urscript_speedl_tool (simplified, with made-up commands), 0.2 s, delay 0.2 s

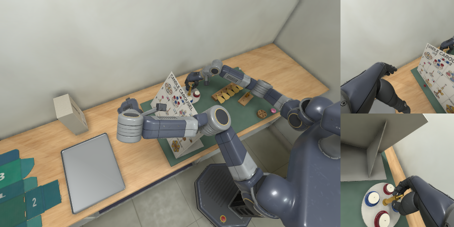R 175 887 736, 0 100 0, -96 0 29, 8, tips 14 35 123, 24 59 125, 6 58 124, -10 41 58, -21 41 53. L -100 593 341, 14 97 18, 45 10 -89, 96, tips 15 12 123, 21 -106 124, 4 -106 125, -13 -107 122, -28 -104 102. Base. Camera 981, 3 86 51, 100 -4 0

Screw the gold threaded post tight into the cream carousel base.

right: speedl(in_tool([0.000, 0.000, 0.000, -0.01, 0.02, 1.63]), a=5)
right: rq_move(255)
right: set_thumb([0.000, 0.000, 0.000])
right: set_index([0.000, 0.000, 0.000])
right: set_middle([0.000, 0.000, 0.000])
right: set_ring([0.000, 0.000, 0.000])
right: set_little([0.000, 0.000, 0.000])
left: speedl(in_tool([0.000, 0.000, 0.000, 0.00, 0.00, 0.00]), a=5)
left: rq_move(0)
left: set_thumb([0.000, 0.000, 0.000])
left: set_index([0.000, 0.000, 0.000])
left: set_middle([0.000, 0.000, 0.000])
left: set_ring([0.000, 0.000, 0.000])
left: set_little([0.000, 0.000, 0.000])
set_base([0.000, 0.000, 0.00])
